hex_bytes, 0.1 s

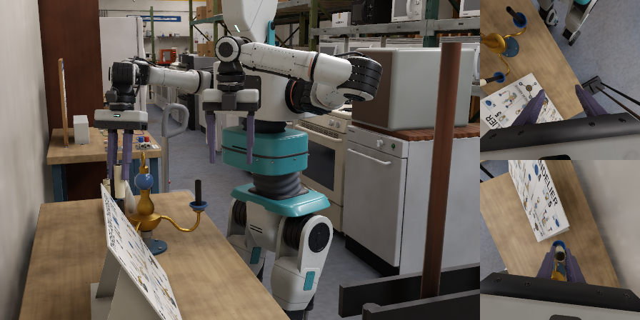R -313 327 1278, -5 98 -20, -97 0 23, 24. L -22 268 1210, 0 100 0, 99 0 -10, 78. Base. Camera 597, 0 22 98, 100 0 0

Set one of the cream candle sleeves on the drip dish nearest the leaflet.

7F67FE814800800800DCC800800800800800800643800800800
